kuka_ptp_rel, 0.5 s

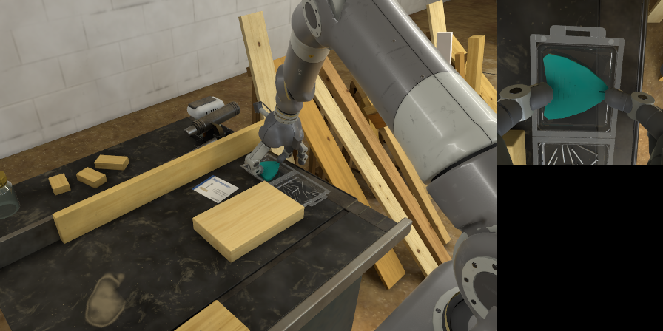R joints 17 59 -17 78 29 39 29, 722 -303 24, 30 -2 -95, -6 -100 0, 54, tips 0 -41 165, 30 95 176, 0 37 165, -30 95 176. Torso joints 849. Camera 33 389 676, 62 -55 -56, -67 -74 -1

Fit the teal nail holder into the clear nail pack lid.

PTP_REL {A1 -0.46, A2 -1.65, A3 -0.66, A4 0.67, A5 -0.81, A6 1.25, A7 0.19}
GRIP(59.8)
SET_thumb({thumb_x 0.0, thumb_y -1.0, thumb_z 2.1})
SET_index({index_x 0.0, index_y 22.6, index_z -14.1})
SET_middle({middle_x 0.0, middle_y 2.1, middle_z 4.3})
SET_ring({ring_x 0.0, ring_y 24.2, ring_z -15.1})
